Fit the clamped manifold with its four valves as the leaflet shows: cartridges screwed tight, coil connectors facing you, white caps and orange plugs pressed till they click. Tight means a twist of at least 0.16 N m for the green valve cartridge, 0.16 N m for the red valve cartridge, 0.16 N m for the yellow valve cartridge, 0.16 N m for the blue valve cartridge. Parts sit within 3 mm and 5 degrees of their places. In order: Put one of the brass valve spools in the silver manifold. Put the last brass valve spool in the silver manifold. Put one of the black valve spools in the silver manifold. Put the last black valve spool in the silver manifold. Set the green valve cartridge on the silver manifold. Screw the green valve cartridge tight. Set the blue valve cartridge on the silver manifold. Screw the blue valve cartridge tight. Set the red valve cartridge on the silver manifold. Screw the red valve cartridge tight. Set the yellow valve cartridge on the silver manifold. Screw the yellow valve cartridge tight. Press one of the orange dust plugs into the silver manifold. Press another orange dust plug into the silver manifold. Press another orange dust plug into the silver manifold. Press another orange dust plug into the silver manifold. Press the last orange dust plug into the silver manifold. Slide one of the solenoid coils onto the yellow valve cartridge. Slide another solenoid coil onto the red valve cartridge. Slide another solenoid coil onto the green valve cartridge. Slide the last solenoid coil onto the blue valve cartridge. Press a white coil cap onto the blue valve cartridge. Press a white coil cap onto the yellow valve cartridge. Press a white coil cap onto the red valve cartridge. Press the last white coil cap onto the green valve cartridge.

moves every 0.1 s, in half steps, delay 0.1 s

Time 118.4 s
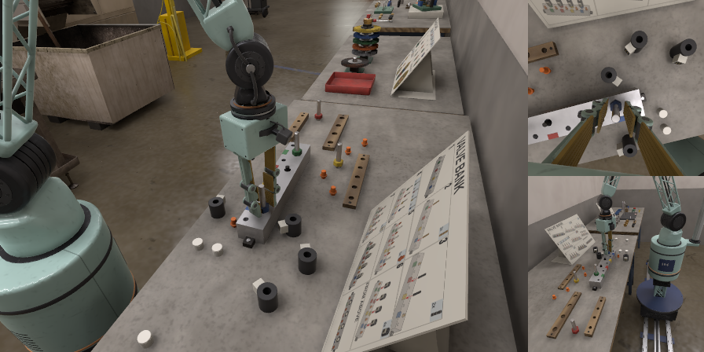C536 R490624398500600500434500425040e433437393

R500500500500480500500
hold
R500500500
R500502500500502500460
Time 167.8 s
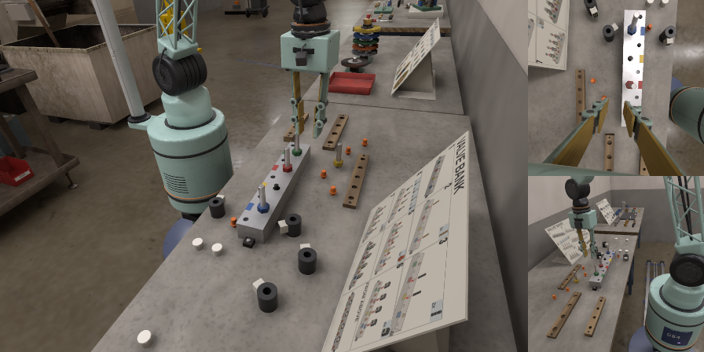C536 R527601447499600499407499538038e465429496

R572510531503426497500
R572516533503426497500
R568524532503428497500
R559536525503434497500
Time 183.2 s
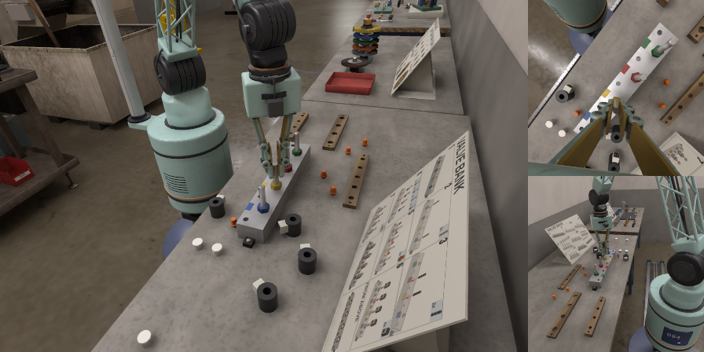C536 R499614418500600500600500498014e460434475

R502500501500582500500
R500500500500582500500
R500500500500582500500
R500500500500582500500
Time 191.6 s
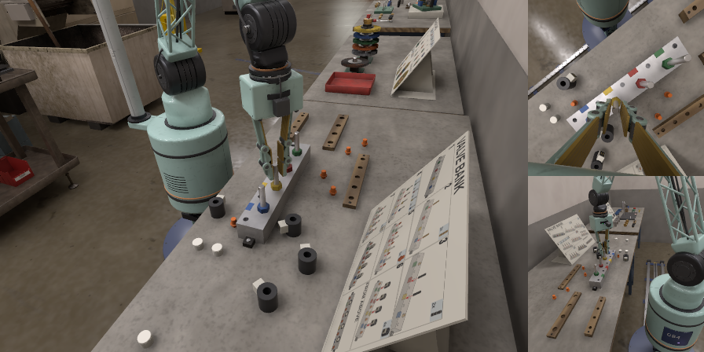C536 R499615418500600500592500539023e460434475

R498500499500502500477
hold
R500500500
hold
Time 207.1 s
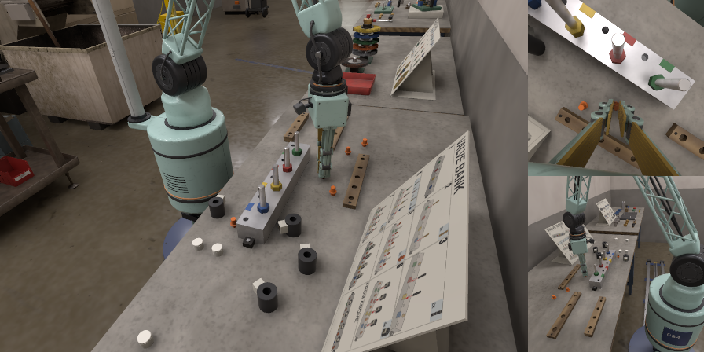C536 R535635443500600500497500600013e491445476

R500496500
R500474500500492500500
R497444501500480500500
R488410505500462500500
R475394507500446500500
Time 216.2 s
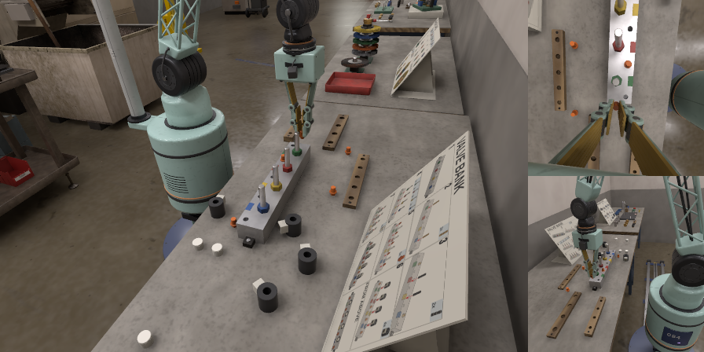C536 R520617473503600501412502547012e469429502

R475522494
hold
R497504501
hold
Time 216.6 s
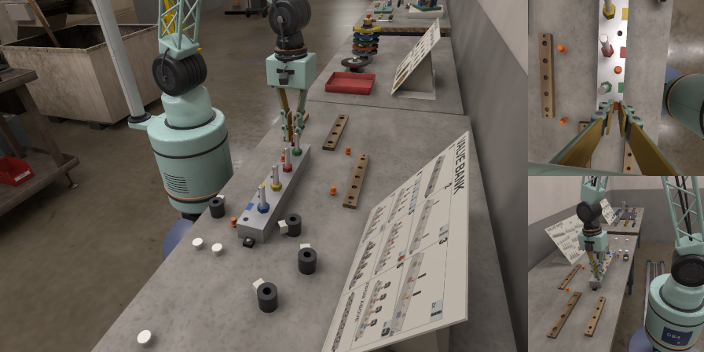C536 R515620473500600500412500547012e470430500

hold
hold
R500504500
R500510500
R500516500
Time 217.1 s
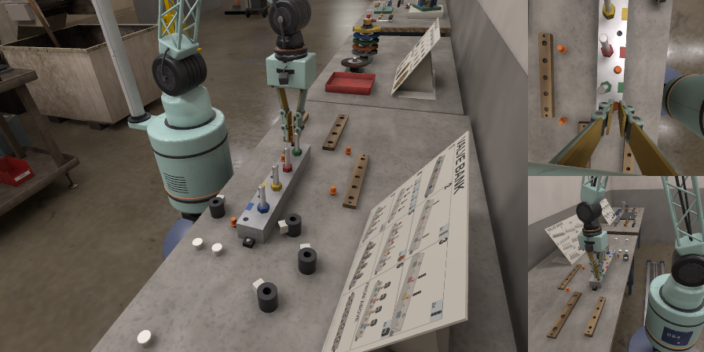C536 R515621473500600500412500547012e471430499

R500518500
R500520500
R500518500
R500512500
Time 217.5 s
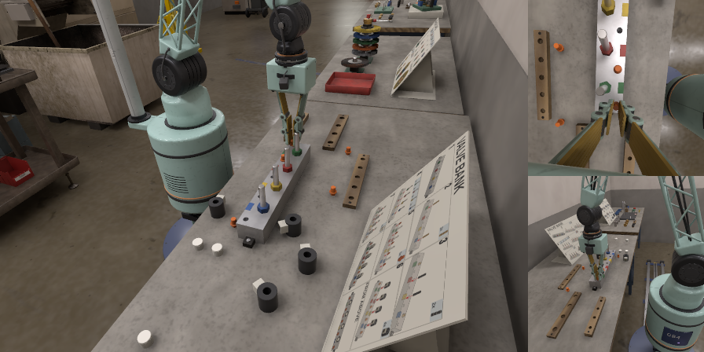C536 R515624473500600500412500547013e474431498

hold
R500506500
R500498500
hold
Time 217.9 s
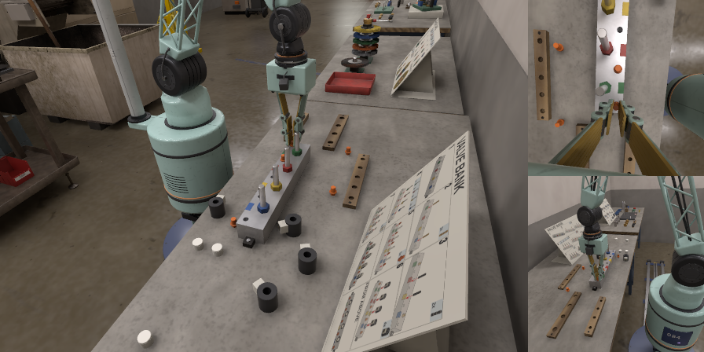C536 R515624473500600500412500547012e474432497

hold
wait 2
R500498500500500500521
hold
hold
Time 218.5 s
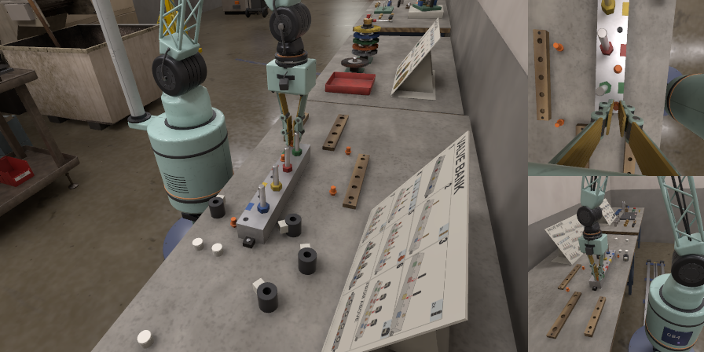C536 R515624473500600500412500547012e474432498

hold
hold
hold
R500486500
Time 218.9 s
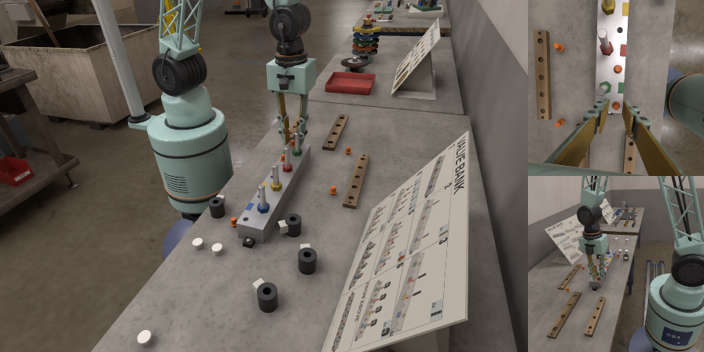C536 R515624473500600500412500547034e474431498

R502464501500498500500
R525454501500488500500
R568466502500470500500
R606484502499454502500
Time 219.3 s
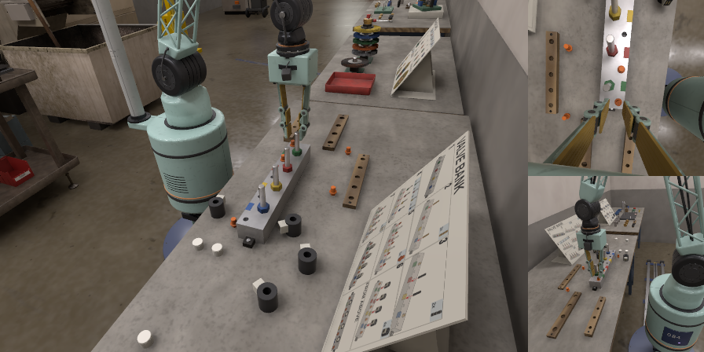C536 R521616473501600499408501538034e470429502

R620496504501446503500
R625506503502442501500
R625518503503442497500
R612530503501446496500
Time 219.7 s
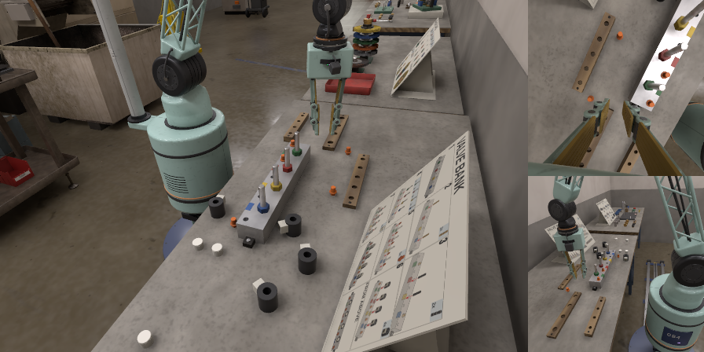C536 R543616473498600499400498504034e481433502

R591544503501454496500
R562548503502466494500
R531546501502478494500
R508532500500488494500
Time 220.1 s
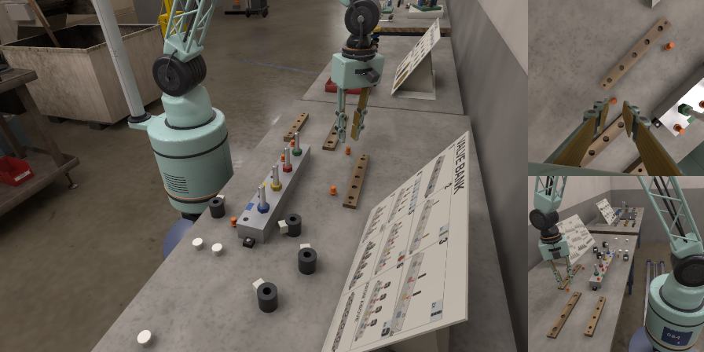C536 R560626473498600500404498473034e500443498

hold
hold
R500500500
hold
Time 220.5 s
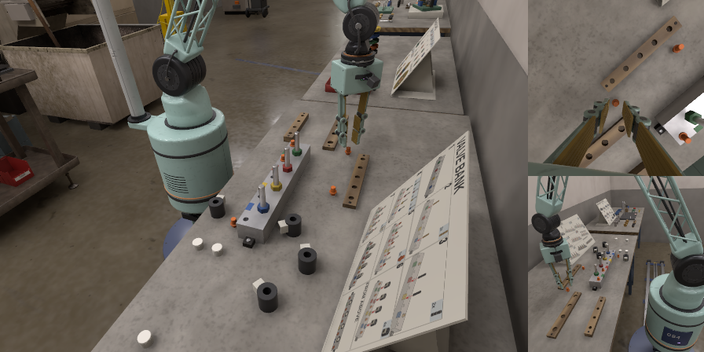C536 R560627473500600500404500471034e501444497

hold
R500518500
R500534500
R502538501
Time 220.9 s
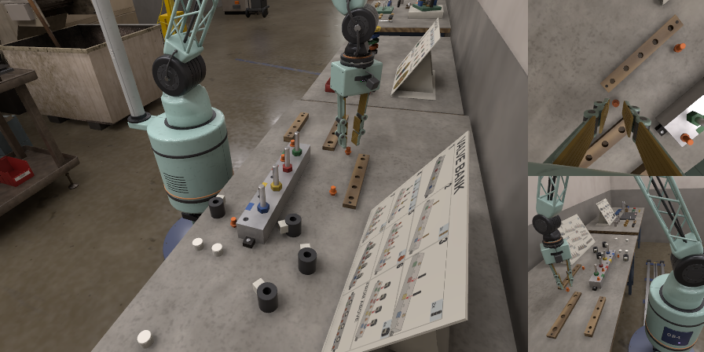C536 R560631473500600500404500471034e503445496

R502524501
R499512502
hold
hold
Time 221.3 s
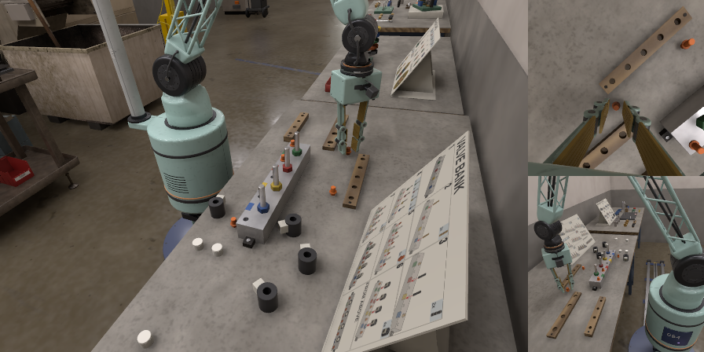C536 R560635473500600500404500471034e506447495

hold
R500500500500500500466
hold
hold
hold
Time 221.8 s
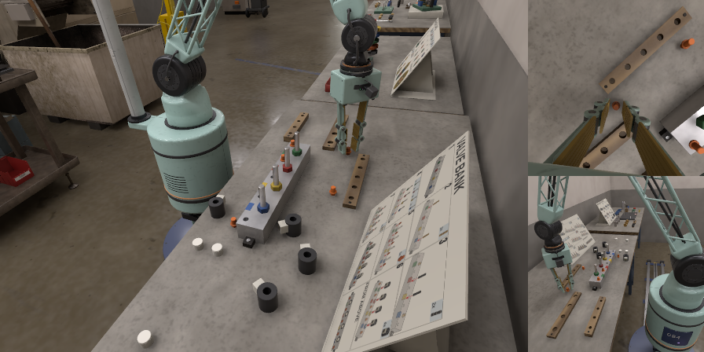C536 R560634473500600500404500471021e506447495

hold
hold
R501496498
R499476497500502500500
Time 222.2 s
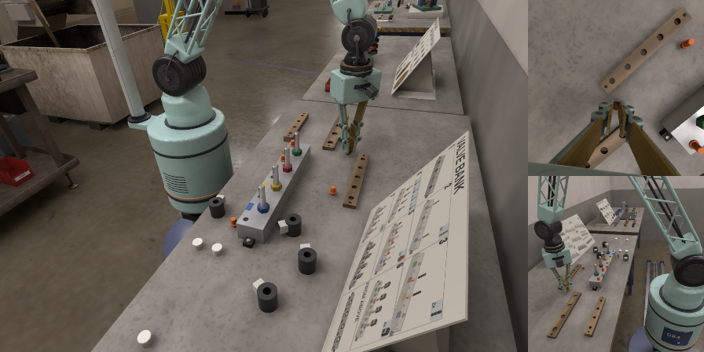C536 R560634473500600500404500471013e506447496

R497448497500506500500
R486418491500512500500
R474400482502518501500
R453398469501522503500
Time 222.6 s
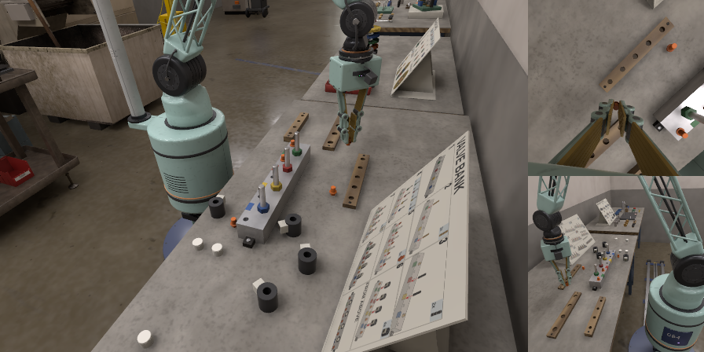C536 R557619471501600500402501479013e492439499

R435406455501524503500
R417426443501526503500
R405442435501526504500
R398462431498526506500
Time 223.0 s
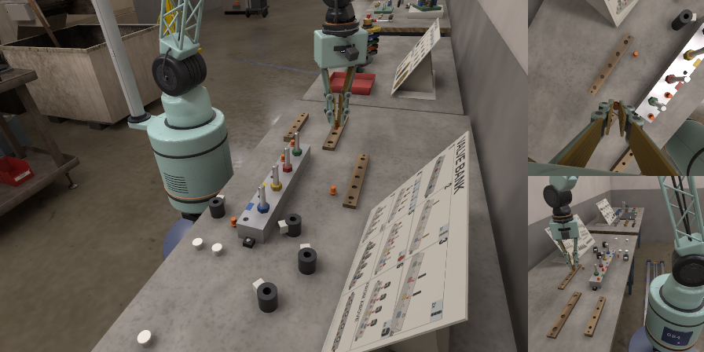C536 R544604462503600501400503495013e476432500

R394474429498526506500
R393484425496528505500
R393492427498526506500
R393500427498526508500
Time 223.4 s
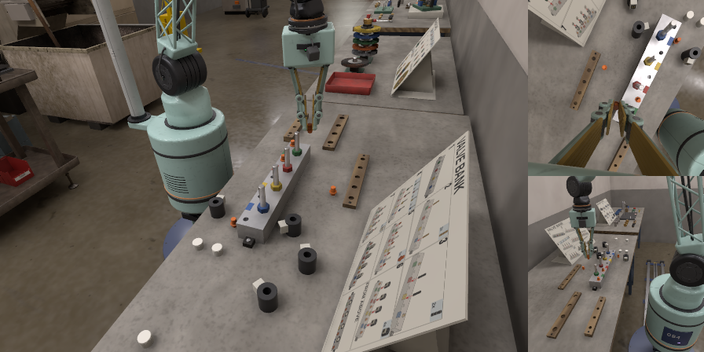C536 R519598446503600502401503516013e457427498

R393510427496526507500
R403534434496524507500
R419560445496520507500
R450582466496514507500
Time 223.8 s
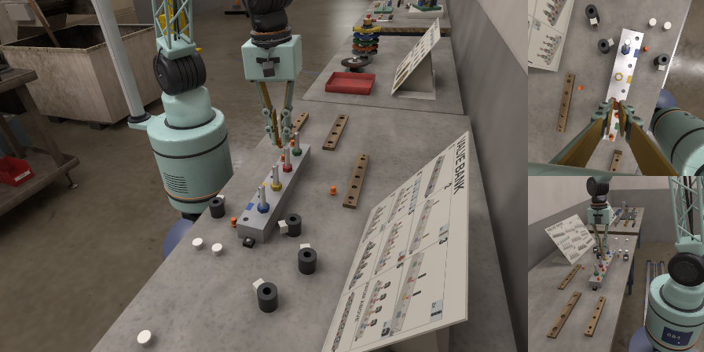C536 R501602434503600502405502531013e452427493

R479586487
R498574499
R501552503
R499524502
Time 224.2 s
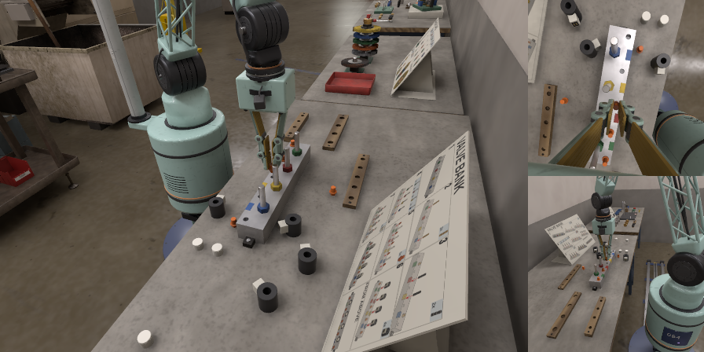C536 R497619431500600500406500535013e461433478

hold
R500500500
hold
hold
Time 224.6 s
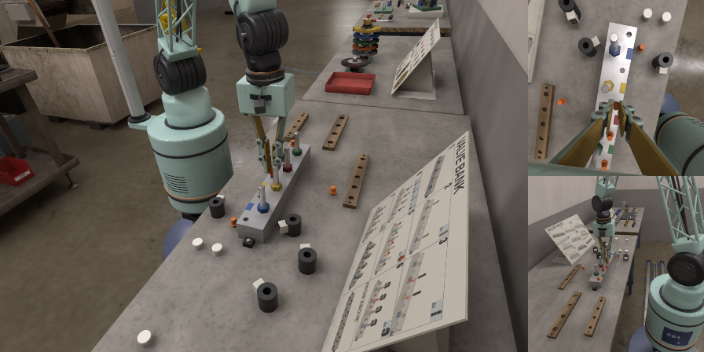C536 R497620431500600500406500535013e461433478

hold
R500504500
R500508500
R500514500
R500518500
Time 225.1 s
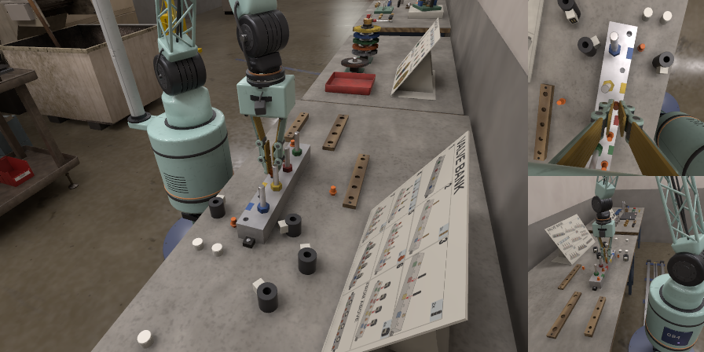C536 R497621431500600500406500535013e462434476

R500520500
R500520500
R500514500
hold
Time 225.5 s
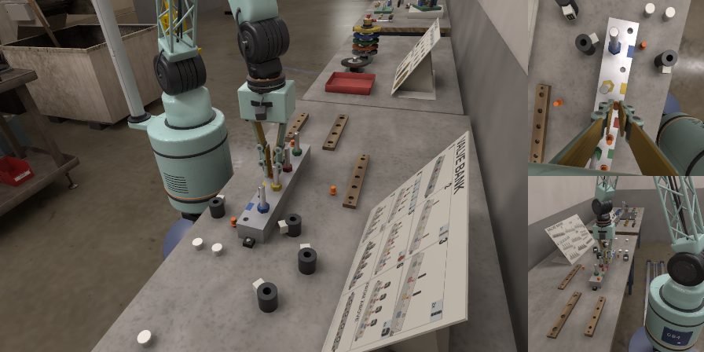C536 R497624431500600500406500535013e464435475

R500506500
R500500500
R500498500
hold
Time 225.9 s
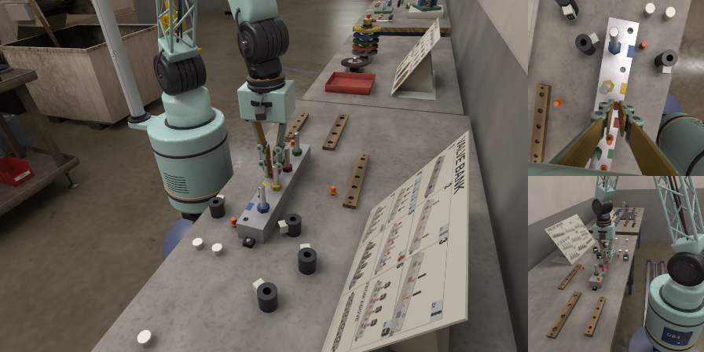C536 R497624431500600500406500535013e464435475

hold
R500498500500500500521
hold
hold
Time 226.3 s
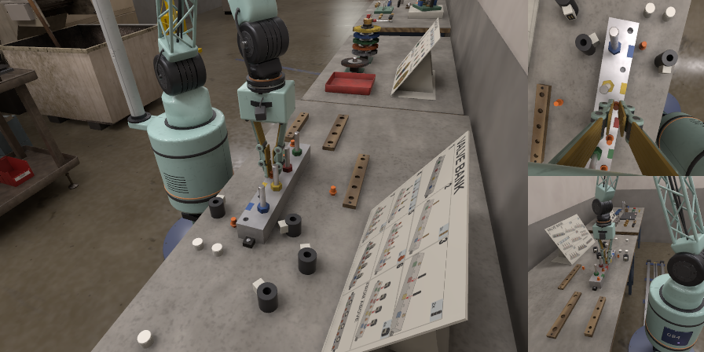C536 R497624431500600500406500535016e463435475

hold
hold
hold
R500486500
R500464500
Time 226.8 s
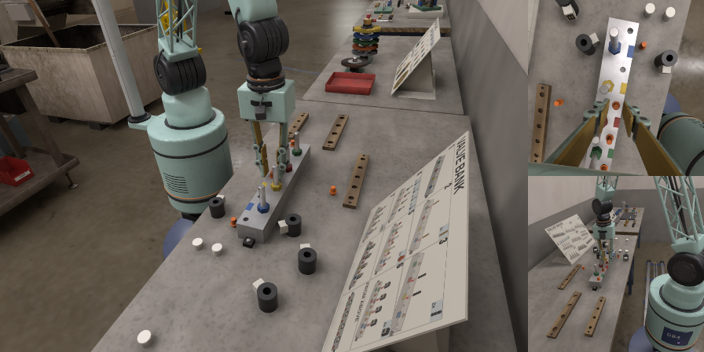C536 R497624431500600500406500535034e463435475

R507436498
R523412494
R554416489
R589442482
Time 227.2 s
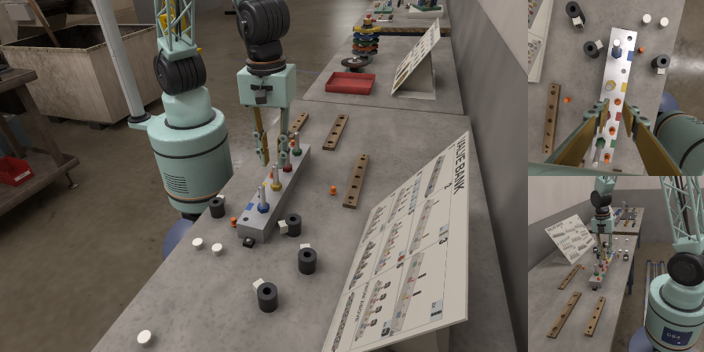C536 R499612431501600500406501535034e457430484

R617478476
R625504476
R620532479
R607562481
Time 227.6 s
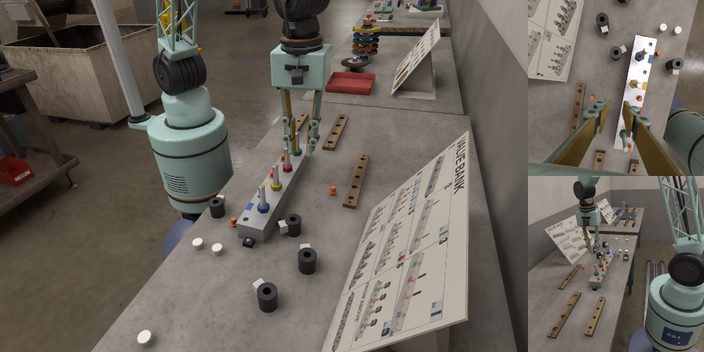C536 R520604426499600500406499535034e466432484

R580580485
R551590491
R526578496
R511560499
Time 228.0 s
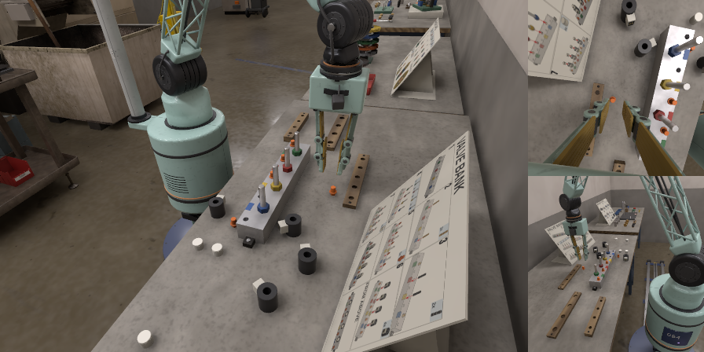C536 R537621423498600501406498535034e486445470

R502536501
R499516502
hold
hold
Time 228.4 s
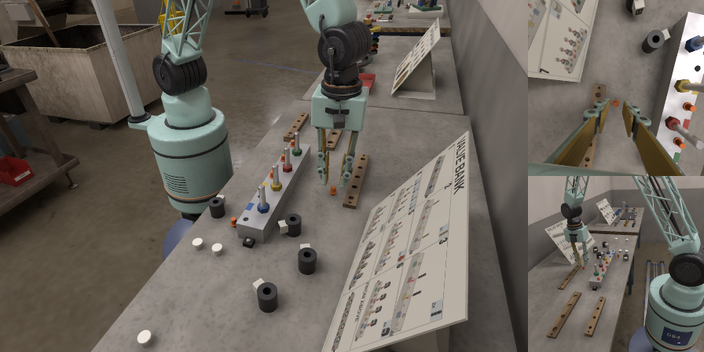C536 R538628423500600501406500535034e488447468

hold
R500518500
R500534500
R500538500
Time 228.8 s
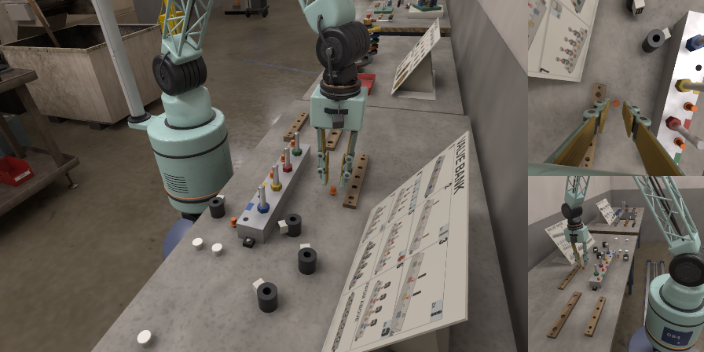C536 R538629423500600500406500535034e488447468

R500524500
R500512500
hold
hold
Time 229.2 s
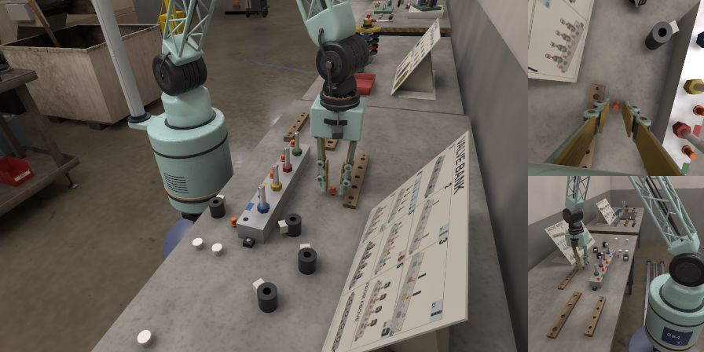C536 R538635423500600500406500535034e492450465

hold
R500500500500500500466
hold
hold
